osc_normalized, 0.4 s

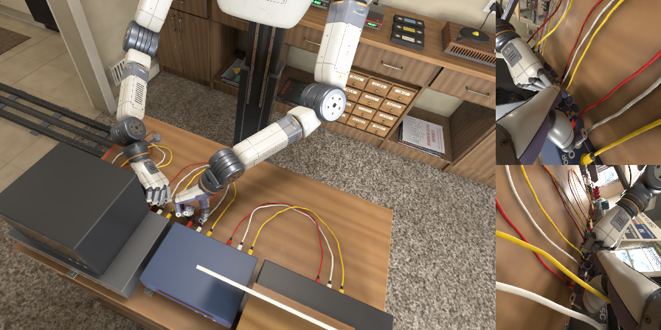R 590 -127 822, 54 1 -84, 17 98 12, 6, tips 18 33 107, 18 64 108, 7 44 74, -10 41 65, -22 40 58. L 599 0 822, 54 16 -82, 8 97 24, 5, tips 18 -32 107, 18 -61 108, 7 -43 70, -10 -41 60, -22 -40 54. Camera 916 187 1572, -60 -10 -79, -30 95 10

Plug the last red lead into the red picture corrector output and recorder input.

[-0.004, -0.001, -0.001, 0.000, 0.000, 0.000, 1.00, -0.001, 0.022, 0.005, 0.008, -0.034, -0.001, 0.000, 0.000, 0.000, 0.000, 0.000, 0.000, 0.003, -0.007, 0.012, 0.000, 0.000, 0.000, 0.000, 0.000, 0.000, 1.00, 0.001, -0.031, 0.000, 0.008, 0.030, 0.001, 0.000, -0.001, 0.008, 0.000, 0.004, 0.023, 0.001, 0.000, 0.014]
